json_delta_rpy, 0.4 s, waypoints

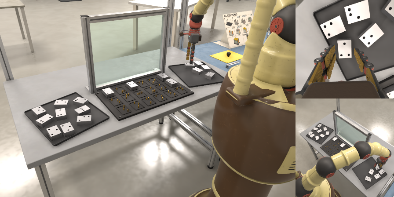R 741 -52 65, -1 0 -100, -96 29 1, 52. Base. Camera -526 680 648, 80 -28 -54, -31 -95 4

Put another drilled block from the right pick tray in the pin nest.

{"arm": {"position": {"x": -0.7, "y": 0.3, "z": -18.6}, "rotation": {"roll": -0.1, "pitch": 0.0, "yaw": 0.6}}, "base": {"forward": 0.2, "left": 0.0, "turn_left": 0.0}}
